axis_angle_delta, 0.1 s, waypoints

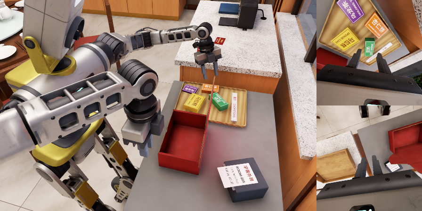R 378 -88 1131, 0 0 -100, -14 99 0, 18. L 364 526 941, 28 -8 -96, 72 67 15, 45. Base. Camera 579 -375 1600, -36 64 -69, 89 46 -4

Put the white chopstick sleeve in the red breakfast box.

right position: -1.2 -0.1 -0.8; rotation: 0.07 0.05 1.00 1.0; gripper: 0.8
left position: 1.4 1.2 -2.5; rotation: 0.21 0.10 -0.97 7.7
base: -0.1 0.0 0.0
